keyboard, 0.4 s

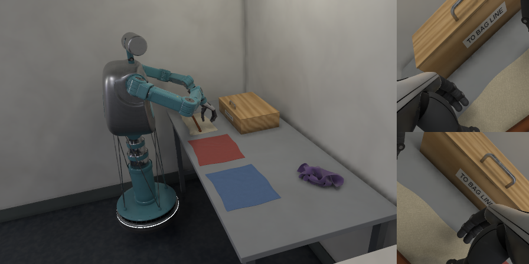R -15 902 2000, -21 98 -6, 94 22 27, 40, tips 15 19 124, 21 74 125, 4 75 125. L -70 896 2194, -20 98 -6, -94 -21 -27, 40, tips 15 -20 125, 21 -74 126, 4 -75 125. Base. Camera 963, -4 44 90, 100 8 0

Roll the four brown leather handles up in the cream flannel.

R> a6 f2 s1 i1 l3 z19 thumb -1 -10 0 index 0 10 0 middle 0 10 0 L> a4 f2 s2 i1 l3 z18 thumb 0 10 0 index 0 -9 0 middle 0 -9 0
